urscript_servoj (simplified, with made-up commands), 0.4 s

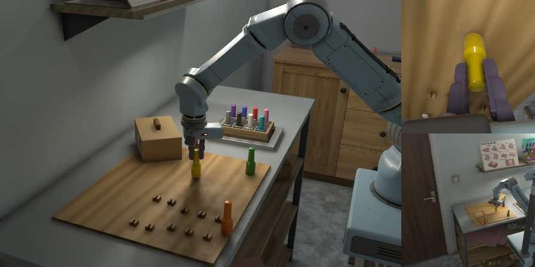R joints -24 43 -18 93 2 55 45, 605 120 80, 0 0 -100, -87 -50 0, 16. Torso joints 536. Base. Camera 186 1133 634, 34 -85 -41, -93 -37 2
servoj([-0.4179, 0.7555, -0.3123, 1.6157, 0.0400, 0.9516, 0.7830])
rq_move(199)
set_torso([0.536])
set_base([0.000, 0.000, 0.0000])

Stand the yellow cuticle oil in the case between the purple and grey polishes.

servoj([-0.3372, 0.6788, -0.3291, 1.6057, -0.0213, 1.0515, 0.6817])
rq_move(255)
